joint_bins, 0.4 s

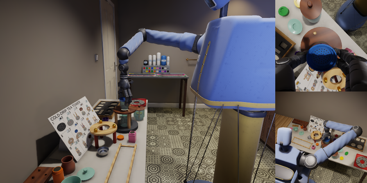R joints 104 41 -117 119 -69 0 40, 653 -210 229, 0 0 -100, -58 82 0, 68, tips 0 -47 177, 15 45 178, -15 44 178. Torso joints 783. Base. Camera 517 1047 661, 2 -96 -27, -100 -2 -1

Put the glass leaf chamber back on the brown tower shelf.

125 128 127 127 129 125 127 89 128 128 128 128 128 128 128 128 128 128 128 128 128
